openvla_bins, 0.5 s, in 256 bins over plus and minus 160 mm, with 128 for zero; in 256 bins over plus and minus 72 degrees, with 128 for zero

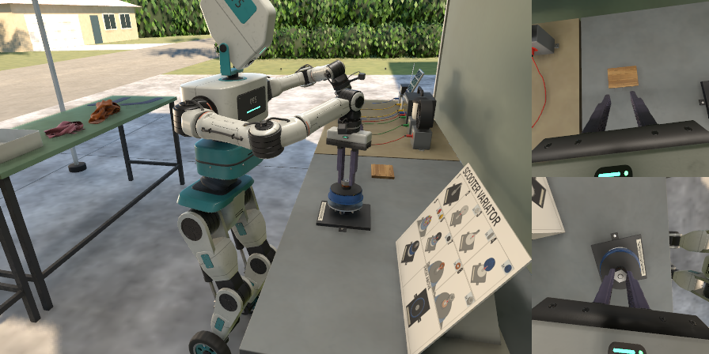R 259 10 1191, 4 91 40, -82 -20 53, 26. L 388 -202 1525, 44 85 28, -19 40 -90, 46. Base. Camera 625, -3 -92 -40

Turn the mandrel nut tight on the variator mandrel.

128 128 128 127 112 121 76 128 128 128 128 128 128 91 128 128 128
